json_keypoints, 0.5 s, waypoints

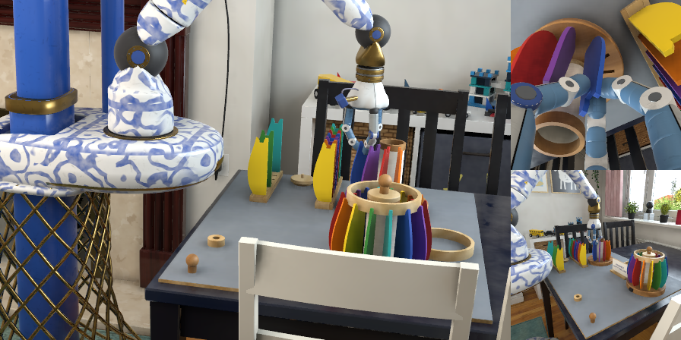R 531 124 157, 0 1 -100, -44 90 1, 6, tips 0 -15 146, 7 5 146, -7 5 146. Base. Camera 632 -1666 640, -18 94 -29, 98 20 4
{"arm": {"points": [530.7, 123.4, 277.1, 536.7, 112.8, 157.0, 525.5, 135.9, 157.2], "thumb": [0.0, -14.5, 145.9], "index": [7.2, 5.4, 145.5], "middle": [-7.5, 5.0, 146.2]}, "base": [0.0, 0.0, 0.000]}

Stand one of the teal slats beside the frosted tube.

{"arm": {"points": [515.9, 135.6, 331.0, 524.8, 118.0, 210.9, 507.9, 155.1, 211.1], "thumb": [0.0, -18.5, 146.9], "index": [15.3, 9.0, 146.1], "middle": [-14.5, 9.0, 146.2]}}
